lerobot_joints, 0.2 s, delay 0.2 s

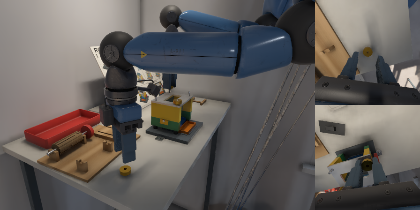R joints -27 7 96 1 -103 -145, 429 -35 144, -2 0 -100, -13 -99 0, 25. L joints 15 -6 95 0 -90 44, 387 297 63, 0 0 -100, -86 52 0, 43. Torso joints 808. Base. Camera 129 626 326, 44 -83 -34, -88 -47 2
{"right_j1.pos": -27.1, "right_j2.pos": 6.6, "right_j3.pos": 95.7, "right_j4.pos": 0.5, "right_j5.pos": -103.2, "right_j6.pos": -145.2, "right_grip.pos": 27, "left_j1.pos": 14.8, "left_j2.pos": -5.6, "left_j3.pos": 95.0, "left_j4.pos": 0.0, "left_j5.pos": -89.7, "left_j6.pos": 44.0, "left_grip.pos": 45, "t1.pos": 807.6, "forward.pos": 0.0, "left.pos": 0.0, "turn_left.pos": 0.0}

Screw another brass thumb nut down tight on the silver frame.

{"right_j1.pos": -27.1, "right_j2.pos": 6.4, "right_j3.pos": 94.2, "right_j4.pos": 0.5, "right_j5.pos": -101.3, "right_j6.pos": -145.2, "right_grip.pos": 16, "left_j1.pos": 14.8, "left_j2.pos": -5.6, "left_j3.pos": 95.0, "left_j4.pos": 0.0, "left_j5.pos": -89.7, "left_j6.pos": 44.0, "left_grip.pos": 45, "t1.pos": 807.6, "forward.pos": 0.1, "left.pos": -0.1, "turn_left.pos": 0.0}
